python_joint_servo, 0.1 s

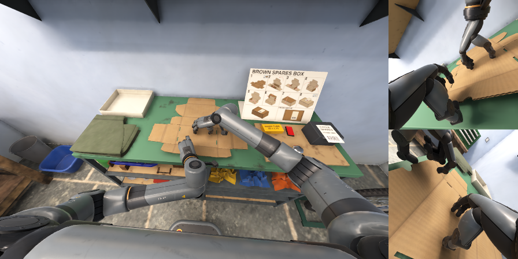R joints 42 31 -49 87 68 -55 -42, 601 -11 19, 19 1 -98, 10 99 3, 64, tips 15 7 123, 27 89 124, 6 86 125, -16 87 121. L joints 18 29 -70 111 -35 -97 96, 465 65 35, 39 16 -91, -84 -35 -42, 27, tips 17 -16 107, 27 -77 109, 6 -44 75, -13 -40 67. Torso joints 717. Base. Head 4 50. Camera 120 6 608, 64 5 -76, 7 -100 0
right.servo_j([0.739, 0.545, -0.860, 1.511, 1.186, -0.966, -0.741])
right.gripper.move(0.064)
right.move_thumb(0.015, 0.007, 0.123)
right.move_index(0.027, 0.089, 0.124)
right.move_middle(0.006, 0.086, 0.125)
right.move_ring(-0.016, 0.087, 0.121)
left.servo_j([0.314, 0.505, -1.230, 1.931, -0.612, -1.684, 1.674])
left.gripper.move(0.027)
left.move_thumb(0.017, -0.016, 0.107)
left.move_index(0.027, -0.077, 0.109)
left.move_middle(0.006, -0.044, 0.075)
left.move_ring(-0.013, -0.040, 0.067)
torso.move(0.717)
base.move(0.000, 0.000, 0.000)
head.move(0.071, 0.874)

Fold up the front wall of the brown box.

right.servo_j([0.744, 0.521, -0.884, 1.451, 1.197, -0.969, -0.775])
right.gripper.move(0.062)
right.move_thumb(0.017, 0.008, 0.123)
right.move_index(0.027, 0.085, 0.125)
right.move_ring(-0.017, 0.087, 0.121)
left.servo_j([0.344, 0.502, -1.230, 1.904, -0.655, -1.679, 1.682])
left.gripper.move(0.024)
left.move_thumb(0.020, -0.019, 0.105)
left.move_index(0.026, -0.077, 0.109)
left.move_ring(-0.013, -0.041, 0.067)
torso.move(0.716)
